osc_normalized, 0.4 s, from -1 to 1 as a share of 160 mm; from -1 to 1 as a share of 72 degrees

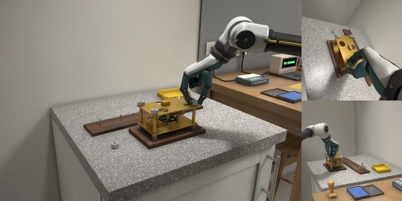R 437 -409 975, 0 -1 -100, 98 19 0, 11, tips 13 35 124, 24 62 126, 6 59 125, -10 41 57, -22 41 52. Base. Camera 198 306 1227, 45 -83 -32, -88 -48 0

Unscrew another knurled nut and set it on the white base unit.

[0.010, -0.001, -0.001, 0.000, 0.005, 0.469, 1.00, 0.000, 0.000, 0.000, 0.000, -0.009, -0.004, 0.000, 0.000, 0.000, 0.002, 0.011, -0.002, -0.004, 0.004, -0.009, 0.000, 0.000, 0.000]
